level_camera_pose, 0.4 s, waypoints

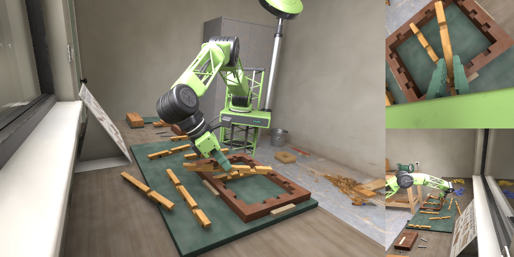R 121 281 537, 65 76 1, 2 -1 -100, 15. Base. Camera 365, 1 29 96, 100 -5 0
R530570384565576501502499400015 B500500500

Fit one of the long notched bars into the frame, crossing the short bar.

R538569389558576530547500412000
